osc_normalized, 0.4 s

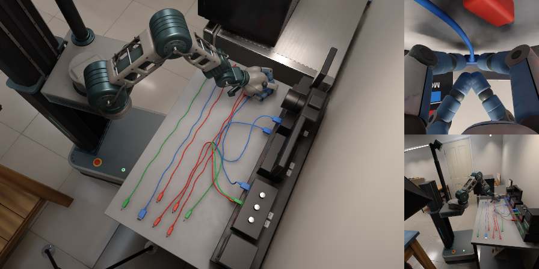R 697 204 38, 70 40 -59, 1 82 57, 10, tips 0 -22 156, 22 0 156, 0 8 150, -9 0 150. Base. Camera 588 -470 1035, -9 37 -93, 96 27 2

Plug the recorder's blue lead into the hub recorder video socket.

[-0.021, -0.039, 0.464, 0.001, -0.001, -0.068, 1.00, 0.000, -0.095, 0.075, 0.124, 0.000, 0.131, 0.000, 0.122, 0.112, -0.122, 0.000, 0.114, 0.000, 0.000, 0.000]
